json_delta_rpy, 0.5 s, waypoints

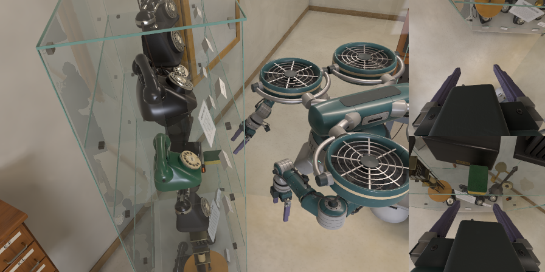R 336 -350 992, 56 -12 -82, -21 -98 0, 80. L 295 70 1009, 0 0 -100, 0 -100 0, 80. Camera 703 826 2142, -14 -74 -66, -96 26 -9

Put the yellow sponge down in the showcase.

{"done": true}
